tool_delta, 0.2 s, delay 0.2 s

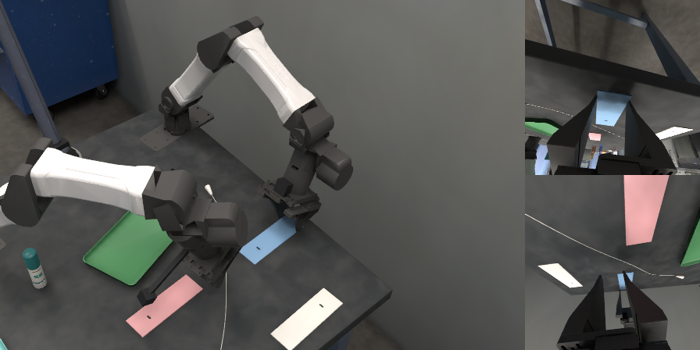R -60 920 674, 33 88 34, -75 2 67, 34. L 99 983 879, -30 91 -29, 70 0 -72, 49. Camera 997, 3 69 72, 100 -4 0

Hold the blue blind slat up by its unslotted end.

R500500500500500500500 L483491476501500498490
